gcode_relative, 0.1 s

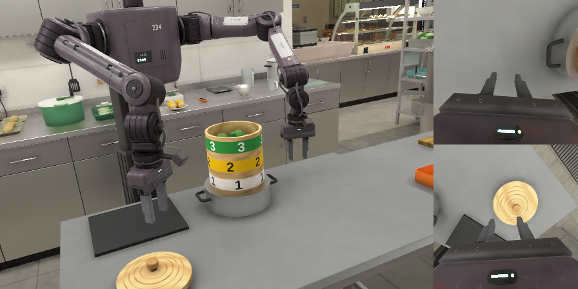R 607 -292 175, -1 0 -100, 49 -87 0, 48. L 517 323 104, 0 0 -100, -53 -85 0, 40. Base. Camera 1291 -611 584, -76 57 -33, 62 78 -8

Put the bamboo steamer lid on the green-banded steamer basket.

T1 G91 G1 X2.3 Y-9.4 Z-17.9
